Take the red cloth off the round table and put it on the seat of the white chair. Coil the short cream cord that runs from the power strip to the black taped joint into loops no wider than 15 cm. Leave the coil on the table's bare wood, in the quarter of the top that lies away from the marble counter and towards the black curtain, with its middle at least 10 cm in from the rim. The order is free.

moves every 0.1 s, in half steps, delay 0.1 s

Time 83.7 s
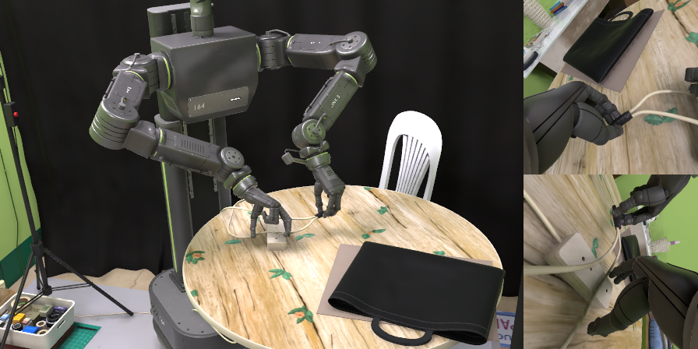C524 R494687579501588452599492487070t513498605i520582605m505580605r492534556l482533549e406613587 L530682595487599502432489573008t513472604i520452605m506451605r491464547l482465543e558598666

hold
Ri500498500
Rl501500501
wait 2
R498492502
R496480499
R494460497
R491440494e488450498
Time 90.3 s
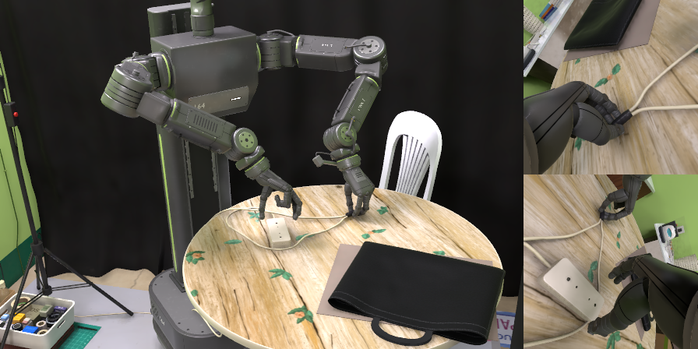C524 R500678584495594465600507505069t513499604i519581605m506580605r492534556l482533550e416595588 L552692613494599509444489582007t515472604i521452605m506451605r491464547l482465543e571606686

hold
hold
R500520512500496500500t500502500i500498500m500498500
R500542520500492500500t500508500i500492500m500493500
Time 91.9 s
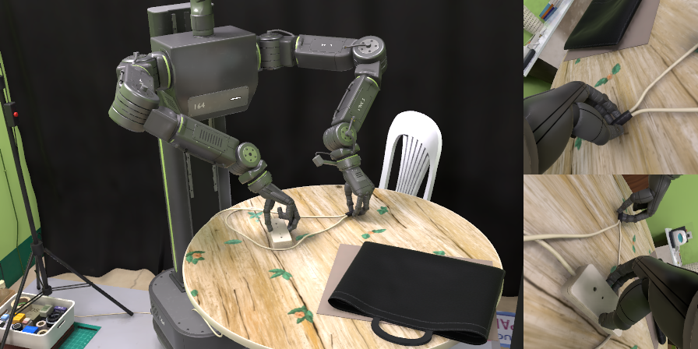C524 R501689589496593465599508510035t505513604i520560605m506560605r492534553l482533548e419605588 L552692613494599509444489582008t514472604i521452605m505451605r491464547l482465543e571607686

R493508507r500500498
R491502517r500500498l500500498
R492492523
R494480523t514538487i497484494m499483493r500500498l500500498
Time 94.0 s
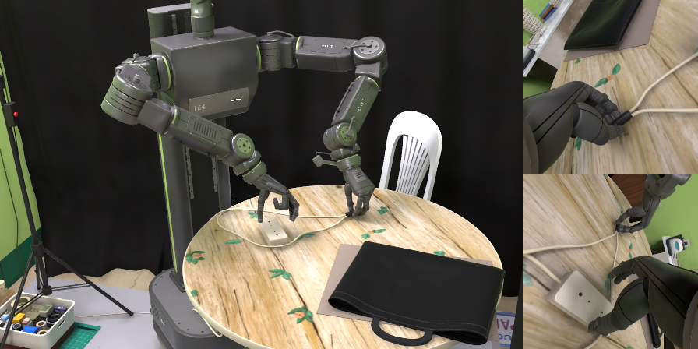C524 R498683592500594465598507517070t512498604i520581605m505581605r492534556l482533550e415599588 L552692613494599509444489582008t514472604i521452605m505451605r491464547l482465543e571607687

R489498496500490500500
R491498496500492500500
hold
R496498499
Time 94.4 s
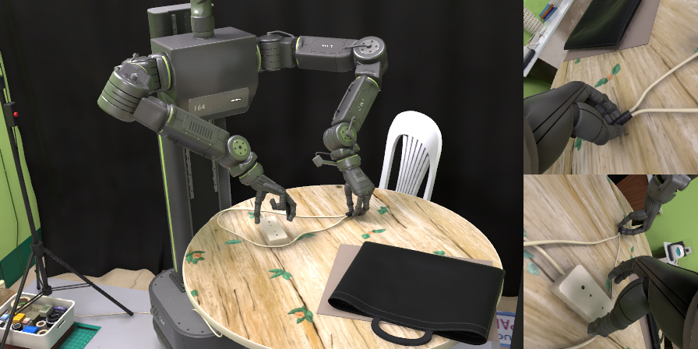C524 R497683591502594465597507523071t512498604i520581605m505581605r492534556l482533550e414597588 L552692613494599509444489582008t514472604i521452605m505451605r491464547l482465543e571607687

R496500501500498500500
R498502502
R498512502
R498522502
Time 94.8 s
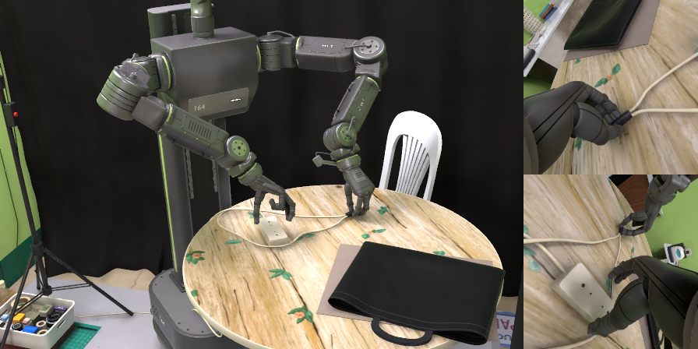C524 R497684591502594465597507524071t512498604i520581605m505581605r492534556l482533550e414597588 L552692613494599509444489582008t514472604i521452605m505451605r491464547l482465543e571607687

R498532502
R498536502
R500532502
R500524502
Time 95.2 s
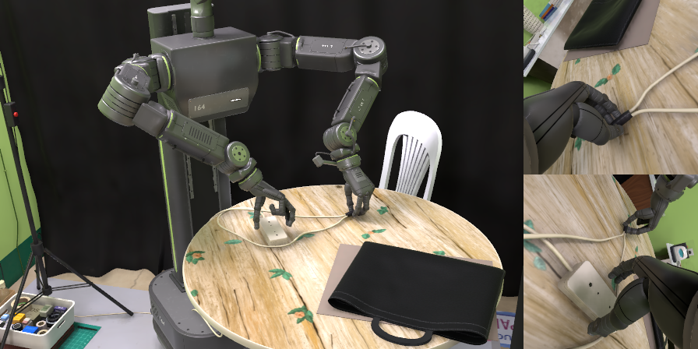C524 R496689591502594466597507524071t512498604i520581605m505581605r492534556l482533550e414602587 L552692613494599509444489582008t514472604i521452605m505451605r491464547l482465543e571607687

hold
hold
hold
hold
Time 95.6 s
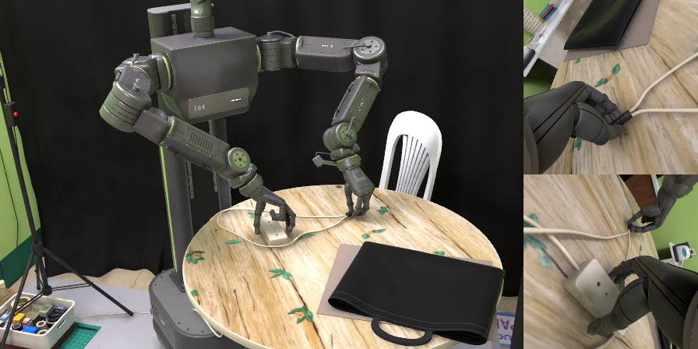C524 R497691591502594466597507524071t512498604i520581605m505581605r492534556l482533550e414604587 L552692613494599509444489582008t514472604i521452605m505451605r491464547l482465543e571607687

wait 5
Rt500504500i500496500m500496500
Rt500509500i500490500m500490500
Rt500512500i500487500m500488500 Lt503479492i496513495
Rt500512500i500488500m500488500
Rt500511500i500488500m500488500
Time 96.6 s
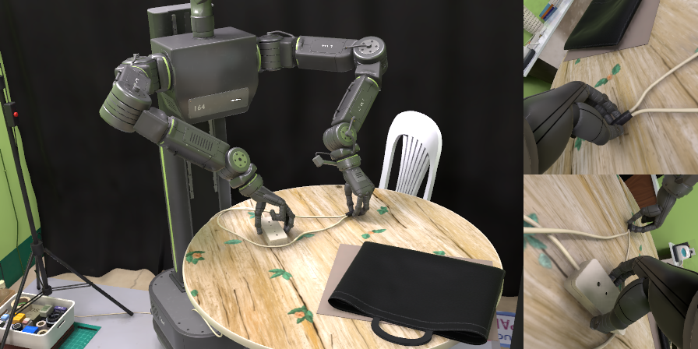C524 R497691591502594466597507524049t513508605i520569605m505570605r492534556l482533550e414604587 L552692613494599509444489582008t514472604i520452605m505451605r491464547l482465543e571607687

Rt500507500i500491500m500488500
Rt501509499i500497499m500498499r500500499
Rt502527494i499491498m500492497r500500498l500501498
Rt504541487i498484496m500486494r500500497l501500498
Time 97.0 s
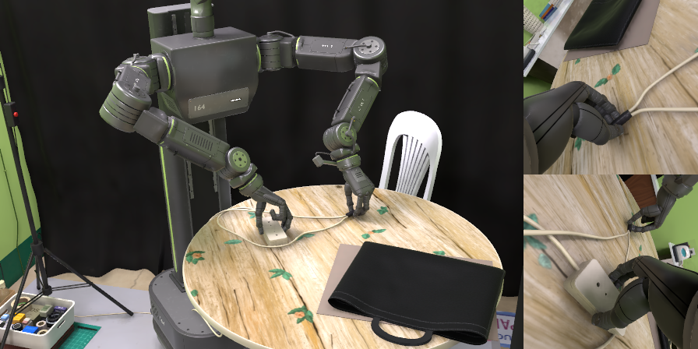C524 R497691591502594465597507524043t513510605i520565605m505565605r492534555l482533550e414604587 L552692613494599509444489582008t514472604i519452606m505451605r491464547l482465543e571607687

Rt504541486i498480496m500482494l501500498
Rt504541485i498477494m499479493r500500498l501500498
Rr500500498
Rr500500498l500500498
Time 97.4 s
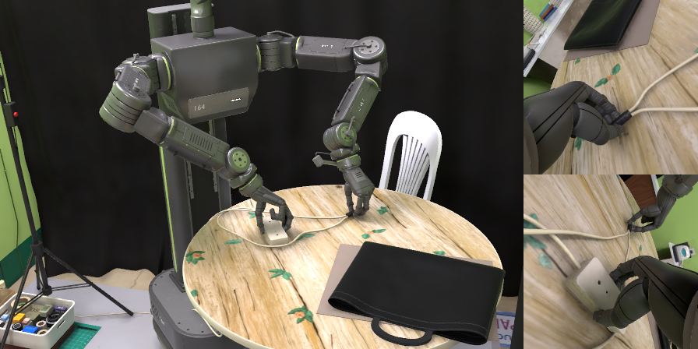C524 R497691591502594466597507524041t513512605i520566605m505565605r492534552l483533547e414604587 L552692613494599509444489582008t514472604i519452606m505451605r491464547l482465543e571607687

Rt504541484i498477494r500500498l500500498
hold
Rr500500498l500501498
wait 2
Rt503541484r500501499l500501499
R497496508 Lt502480492i498512495
R495492515
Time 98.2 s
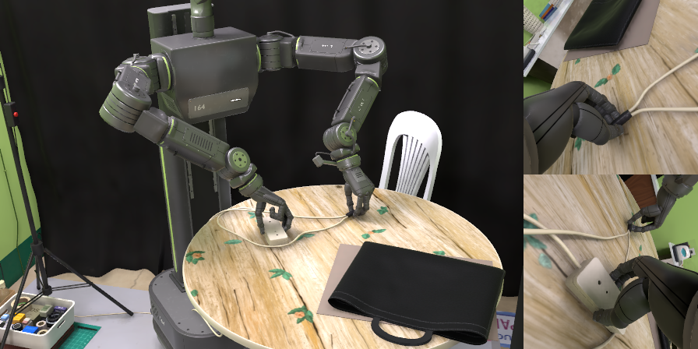C524 R497691591502594466597507524041t513512605i520566605m504566605r492534548l482535543e414604587 L552692613494599509444489582008t514472604i519452606m505451605r491464547l482465543e571607687

R494482519
R494474519r499501499
R495466515
R496464511
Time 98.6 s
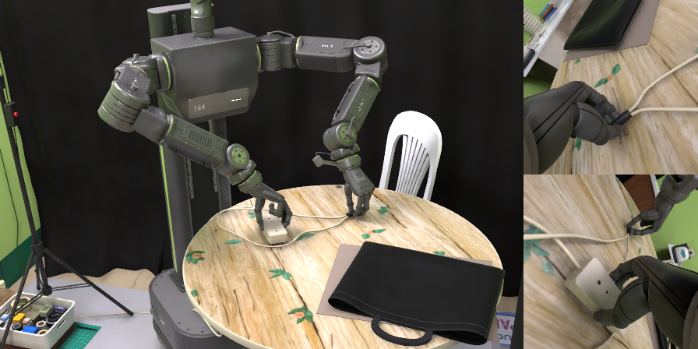C524 R496688593502594465597507524041t513512605i520566605m504566605r492535547l482535543e413602587 L552692613494599509444489582008t513472604i518451606m505451605r491464547l482465543e571607687

R497470506
hold
R498490502
Lt501480492i499512495
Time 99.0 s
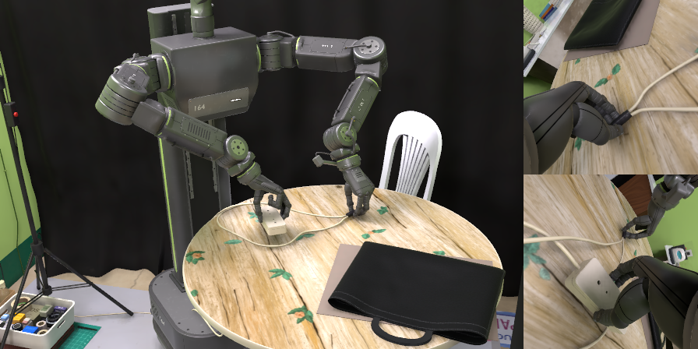C524 R496684594502594465597507524041t513512605i520566605m504566605r491535547l482535543e413599588 L552692613494599509444489582008t513472604i518451606m505451605r491464547l482465543e571607687

hold
hold
hold
R503500492500508500500 L498498502
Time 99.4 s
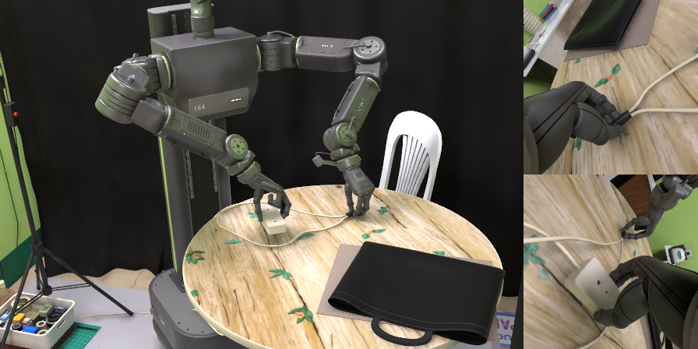C524 R496684594502594465597507524041t513512605i520566605m504566605r491535547l482535543e413599588 L552692613494599509444489582008t513472604i519452605m505451605r491464547l482465543e571607687

R508500481500516500500 L495500503
R515500464498530500500 L495500505500504500500
R519500453498540500500 L496500509
R521500443498552500500 L496498511500506500500
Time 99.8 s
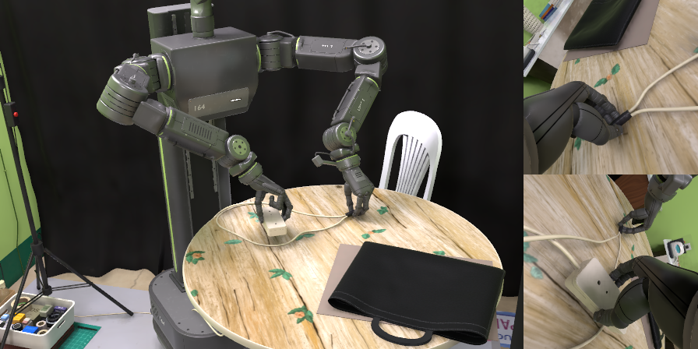C524 R497684590498594465599507514041t512512605i520566605m504566605r491535547l482535543e414601588 L551692613494599509445489583008t513472604i519452605m505451605r491464547l482465543e571607687

R519500438500560500500 L496498511500506500500
R514500437500566498500 L496498511500506500500
R507500440500568498500 L496498511500506500500
R502500447498568498500 L496498511
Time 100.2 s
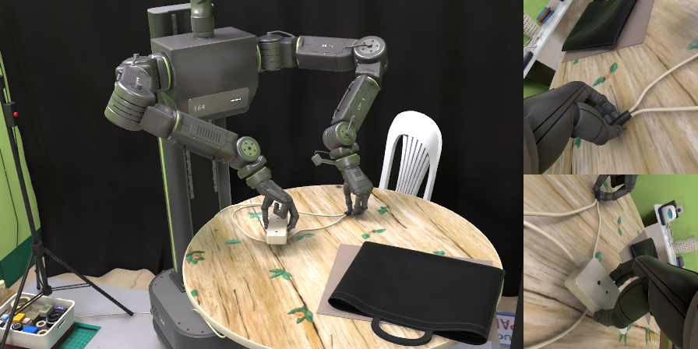C524 R500684580487594468598507481041t512512605i520566605m504566605r491535547l482535543e418604588 L551692615494599509447489584008t513472604i519452605m505451605r491464547l482465543e572607689

R497500453498568500500 L496498511500504500500
R491500460498568500500 L494498511500504500500
R486502467500568500500 L494500511500504500500
R480502474500568500500 L494500511500504500500
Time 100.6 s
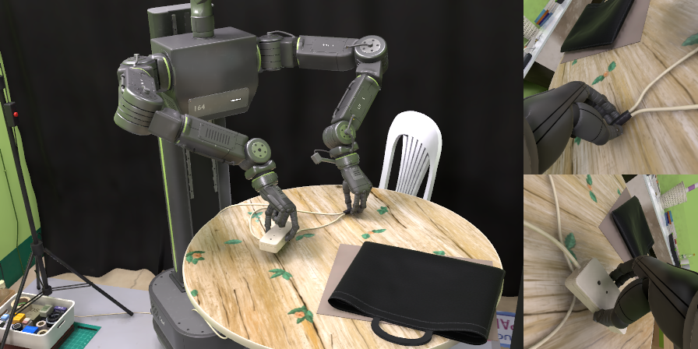C524 R499685573476594475583507445041t512512605i520566605m504566605r491535547l482535543e423607589 L550692616494599509449489586008t513472604i519452605m505451605r491464547l482465543e572607690

R475500483500568500500 L496498509500504500500e503506507
R467500492500566500500e529500507 L496498509500504500500e506510513
R465500500500566500500e535484508 L496498509500504498500e505516515
R462500505500566500500e543472512 L496500511500504498500e504514513
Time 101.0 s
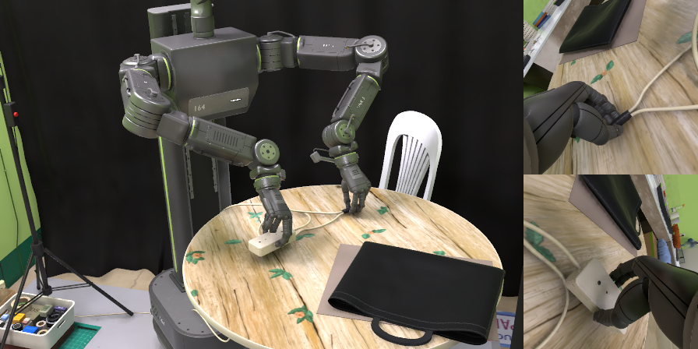C524 R495685570469594486557507418041t512512605i520566605m504566605r491535547l482535543e427608589 L550692618495599509451489587008t513472604i519452605m505451605r491464547l482465543e573608692

R463500512500568502500e546466515 L498498510498506500500e504508513
R463498515500568502500e548464517 L498500510e502504511
R464498520500568502500e549464519 L498498510500504500500e502500509
R465498524500568500500e545470519 L496498509500504500500e501498504
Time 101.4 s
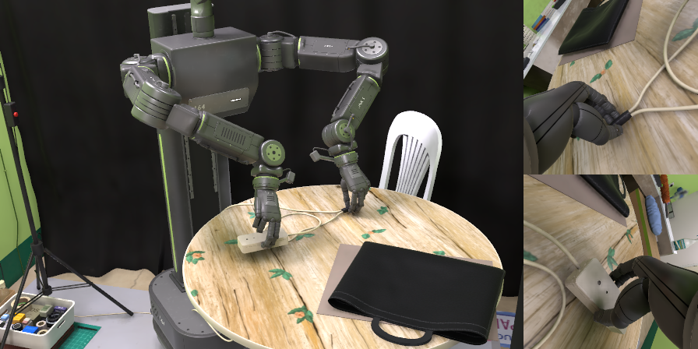C524 R489686572466594499522507403041t512512605i520566605m504566605r491535547l482535543e434602592 L550692619495599509454490588008t513472604i519452605m505451605r491464547l482465543e574609694

R468498529500568500500e545472520 L497498508500506500500
R471498533500568500500e547474523 L497498506500506500500
R473498538500566502500e548468527 L497498506500506500500
R476498540500566502500e549470529
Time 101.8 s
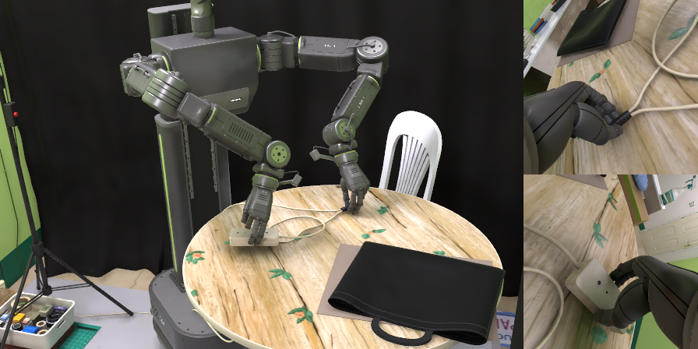C524 R484686577468594512484507402041t512512605i520566605m504566605r491535547l482535543e441597595 L549692620495599509456490589008t513472604i519451605m505451605r491464547l482465543e574609695

R480498545500566500500e542476526 L495498503500506500500
R484498544500562498500e531484520 L495498503
R488498543503556494500e518492511 L495498503500506500500
R492498533503546494500e509492508 Lt501480492m499509495
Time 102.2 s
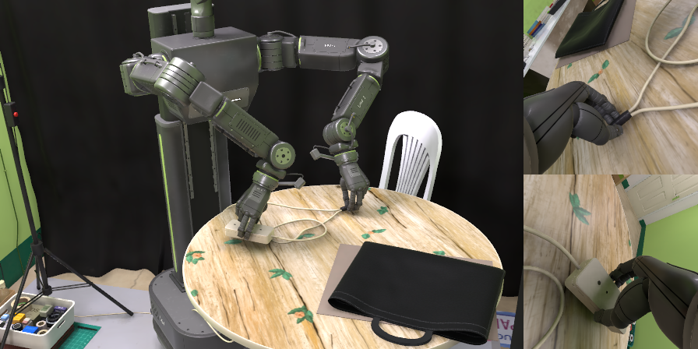C524 R481686584474594522450507414041t512512605i520566605m504566605r491535547l482535543e446593599 L549692621495599509459490591008t513472604i519451605m505451605r491464547l482465543e574608696

R495498528503534494500
hold
R497498508500510498500
hold
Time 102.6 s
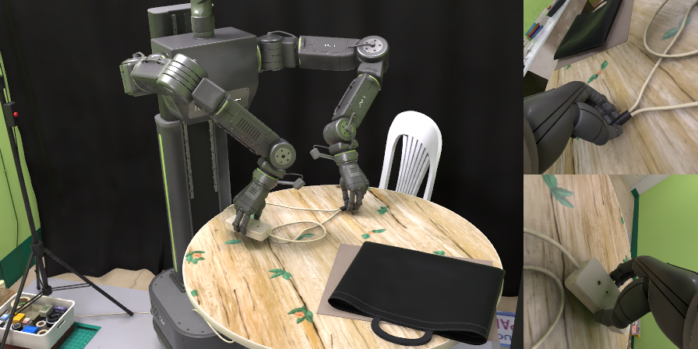C524 R481686588482594527435509424041t512512605i520566605m504566605r491535547l482535543e447592599 L549692621495599509460490591008t513472604i519451605m504451605r491464547l482465543e574608696

hold
R498498502500500500500
hold
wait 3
R496500501
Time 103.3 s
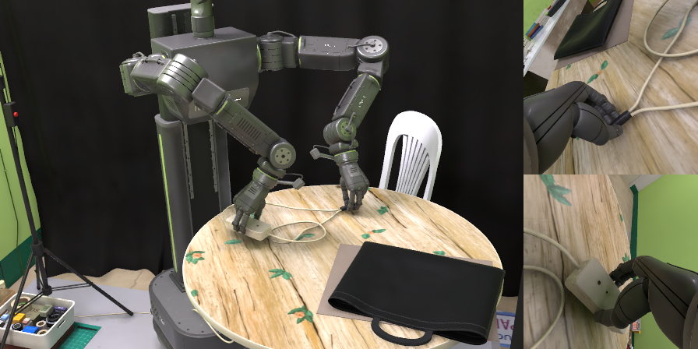C524 R481686589482594527435509425041t512512605i520566605m504566605r491535547l482535543e447592599 L549692621495599509460490591008t513472604i519451605m504451605r491464547l482465543e574608696

hold
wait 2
R498498500 Lt500480492
hold
hold
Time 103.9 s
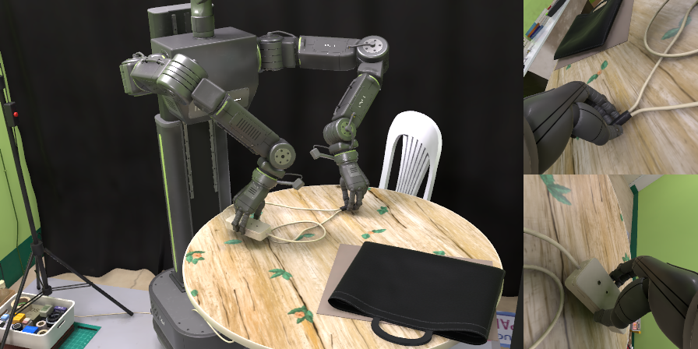C524 R481686589482594527435509425041t512512605i520566605m504566605r491535547l482535543e447592599 L549692621495599509460490591008t512472604i519451605m504451605r491464547l482465543e574608696

hold
hold
hold
hold
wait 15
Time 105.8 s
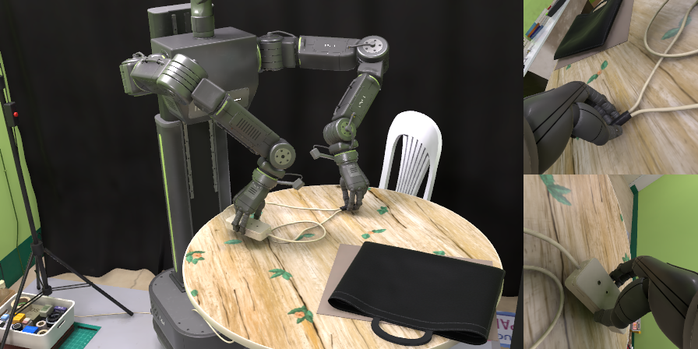C524 R481686589482594527435509425041t512512605i520566605m505566605r491536547l482535543e447592599 L549692621495599509460490591008t512472604i519452605m504451605r491464547l482465543e574608696

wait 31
Rm500479492r500501500
hold
hold
hold
hold
hold
hold
hold
hold
hold
hold
hold
hold
hold
hold
hold
hold
hold
hold
hold
hold
hold
hold
hold
Lt501481493i499512495m500509496
hold
hold
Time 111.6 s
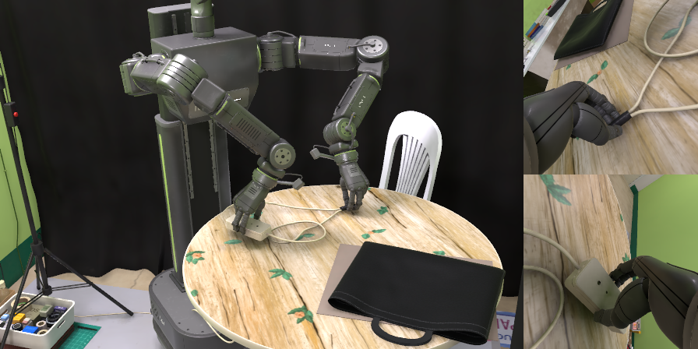C524 R481686589482594527435509425041t512512605i520565605m505566605r491536547l482535543e447592599 L549692621495599509460490591008t512472604i519452605m504451605r491464547l482465543e574608696

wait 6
Lt502480492
hold
hold
R498498502 L498500502
R497496506500508498500 L498500502500502498500
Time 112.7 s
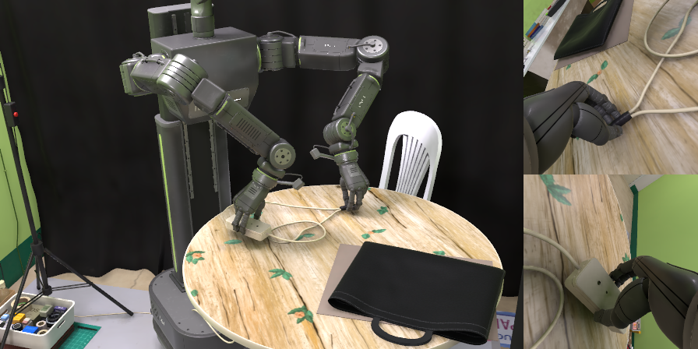C524 R481686589482594527435509425041t512512605i520565605m505566605r491536547l482535543e447592599 L549692621495599509460490591008t512472604i520452605m504451605r491464547l482465543e574608696

R498496512500516498500 L496500501
R498496522501530496500e502502500 L494500499
R500498531501540494500e506500503 L492500499
R505498540501552494500e509498506 L491500496
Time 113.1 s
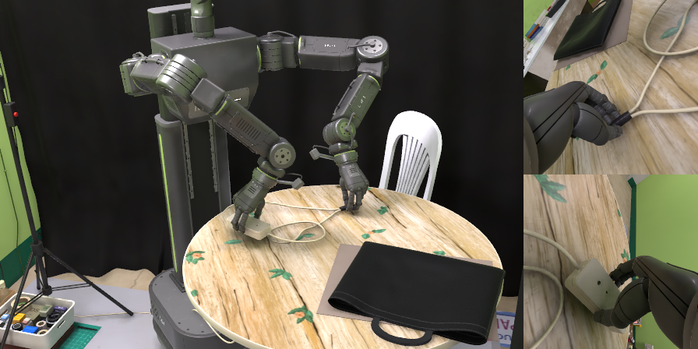C524 R481685591486595529427510432041t512512605i520565605m505566605r491536547l482535543e447592599 L549692621496599510461490591008t512472604i520452605m504451605r491464547l482465543e574609695

R508498546501560494500 L489498494
R513496549503566496500 L489498494
R517498550502568498500e509510504 L489500492
R522496547504568501500e513514504 L489500494
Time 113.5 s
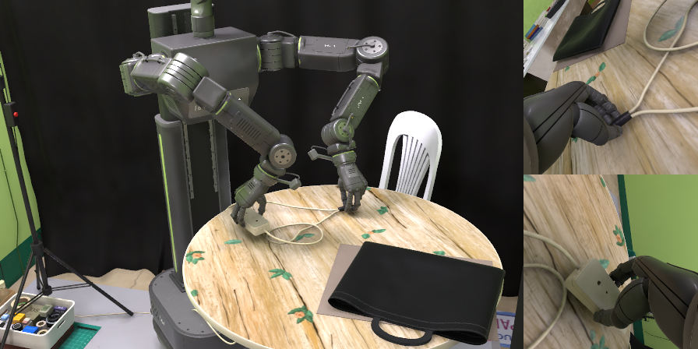C524 R483685598499595532409513460041t512512605i520565605m505566605r491536547l482535543e448593600 L548692620496599510461490591008t512472604i520452605m504451605r491464547l482465543e574609694

R524498545504568501500e509512504 L489500494
R527498542504568503500 L491500496t503480492
R530498536506568503500 L492500497
R533498530505568505500
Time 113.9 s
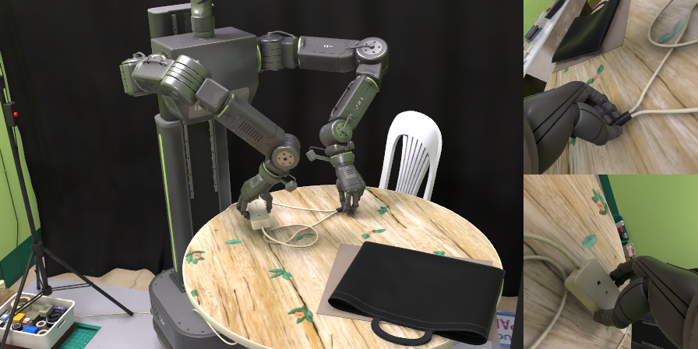C524 R488685605511594531401512498041t512512605i520565605m505566605r491536547l482535543e449595600 L546692619496599510461490591008t512472604i520452605m504451605r491464547l482465543e573609693

R536498527507568505500 L494500499
R538498525507568505500 L494500499500498500500
R539498519505568505500 L494498499
R540498515504568503500 L494498499
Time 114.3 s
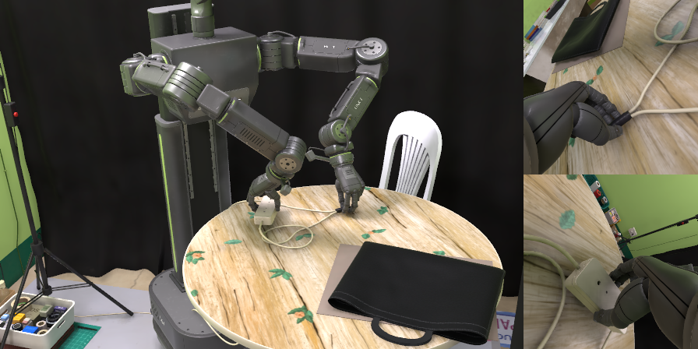C524 R495685610520594529407509536041t512512605i520565605m505566605r491536547l482535543e450599600 L546692618496599510460490591008t512472604i520452605m504451605r491464547l482465543e573609692

R541498512502568500500t505541484e486522489 L494498499
R539498507502568500500e480524486 L494500499
R540498503500568500500e471530482
R539498499500568498500e473532481
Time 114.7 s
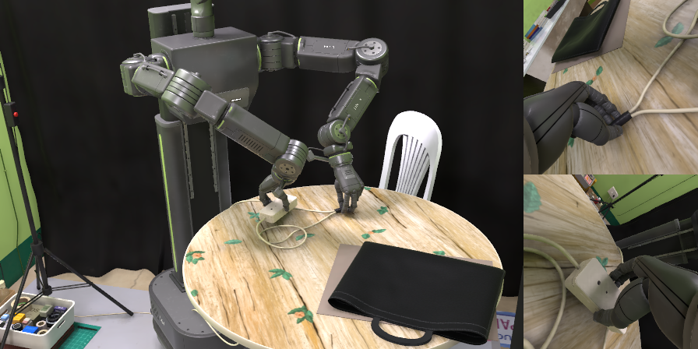C524 R502685611528594520427507568041t513512605i520566605m505566605r491536547l482535543e447602598 L545692618496599510460490591008t512472604i520452605m504451605r491464547l482465543e573609692

R540498495500568498500e467532480 L496498499
R536498490500568498500e467530482 L496498499500498500500
R535498486500568498500e468528484
R533498484500568498500e472514487
